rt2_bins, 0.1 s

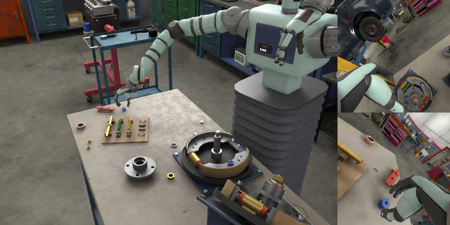R 470 -578 37, 0 0 -100, 62 -79 0, 36, tips 12 15 105, 20 63 105, 5 64 105. L 444 279 528, 0 0 -100, -100 0 0, 81, tips 13 10 103, 18 -89 104, 3 -90 105. Base. Camera 1151 668 814, -53 -68 -51, -77 63 -3

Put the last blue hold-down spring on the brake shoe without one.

0 128 128 124 128 128 128 140 128 128 128 128 128 128 128 128 128 128 128 128 128 128 128 0 128 128 128 128 128 128 128 128 128 128 128 128
